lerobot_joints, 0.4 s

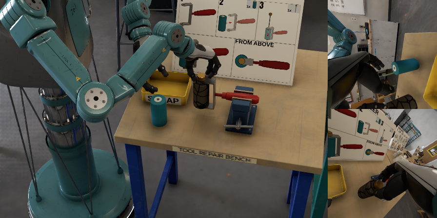R joints 49 38 -48 108 42 -75 27, 510 -159 169, 0 0 -100, 92 40 0, 34, tips 15 23 124, 24 72 125, 7 72 125. L joints 68 10 -95 105 32 -40 -18, 378 -164 152, 63 -29 -72, 42 91 0, 66, tips 15 -7 125, 21 -87 126, 4 -88 125. Torso joints 398. Base. Camera 494 -1429 1245, -6 72 -69, 100 4 -5
{"right_j1.pos": 48.5, "right_j2.pos": 38.2, "right_j3.pos": -48.2, "right_j4.pos": 107.6, "right_j5.pos": 42.2, "right_j6.pos": -74.7, "right_j7.pos": 27.3, "right_grip.pos": 35, "right_thumb_x.pos": 15.5, "right_thumb_y.pos": 22.9, "right_thumb_z.pos": 124.1, "right_index_x.pos": 24.0, "right_index_y.pos": 71.9, "right_index_z.pos": 125.4, "right_middle_x.pos": 6.5, "right_middle_y.pos": 71.7, "right_middle_z.pos": 124.7, "left_j1.pos": 68.4, "left_j2.pos": 9.6, "left_j3.pos": -94.9, "left_j4.pos": 104.5, "left_j5.pos": 31.9, "left_j6.pos": -39.8, "left_j7.pos": -18.4, "left_grip.pos": 68, "left_thumb_x.pos": 15.2, "left_thumb_y.pos": -6.7, "left_thumb_z.pos": 124.8, "left_index_x.pos": 21.1, "left_index_y.pos": -87.0, "left_index_z.pos": 125.7, "left_middle_x.pos": 4.2, "left_middle_y.pos": -87.8, "left_middle_z.pos": 125.3, "t1.pos": 397.8, "forward.pos": 0.0, "left.pos": 0.0, "turn_left.pos": 0.0}

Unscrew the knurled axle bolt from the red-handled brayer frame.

{"right_j1.pos": 46.4, "right_j2.pos": 27.9, "right_j3.pos": -48.3, "right_j4.pos": 109.3, "right_j5.pos": 18.5, "right_j6.pos": -96.8, "right_j7.pos": 60.3, "right_grip.pos": 21, "right_thumb_x.pos": 15.8, "right_thumb_y.pos": 33.7, "right_thumb_z.pos": 122.2, "right_index_x.pos": 23.1, "right_index_y.pos": 64.8, "right_index_z.pos": 124.1, "right_middle_x.pos": 6.5, "right_middle_y.pos": 66.3, "right_middle_z.pos": 123.9, "left_j1.pos": 68.3, "left_j2.pos": 9.5, "left_j3.pos": -95.0, "left_j4.pos": 104.4, "left_j5.pos": 31.8, "left_j6.pos": -39.8, "left_j7.pos": -18.4, "left_grip.pos": 69, "left_thumb_x.pos": 15.4, "left_thumb_y.pos": -6.4, "left_thumb_z.pos": 124.8, "left_index_x.pos": 21.1, "left_index_y.pos": -87.2, "left_index_z.pos": 125.7, "left_middle_x.pos": 4.2, "left_middle_y.pos": -88.5, "left_middle_z.pos": 125.3, "t1.pos": 398.3, "forward.pos": 0.1, "left.pos": -0.2, "turn_left.pos": 0.0}
